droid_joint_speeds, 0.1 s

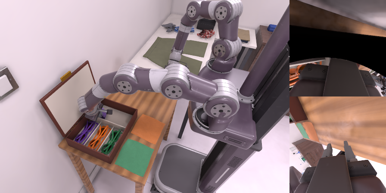R joints 31 21 71 78 49 43 -78, 309 -206 75, -1 61 -80, 0 -80 -61, 40. L joints 9 77 10 54 42 45 -39, 592 162 35, 11 -46 -88, 0 -89 46, 3. Torso joints 746. Base. Camera 159 667 813, 23 -67 -70, -93 -37 5

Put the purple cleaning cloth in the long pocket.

[0.01, 0.00, 0.00, 0.00, 0.00, 0.00, -0.01, 0.58, -0.02, -0.14, 0.11, 0.14, 0.17, -0.12, -0.14, 0.85, 0.000, 0.000, 0.000, 0.00]
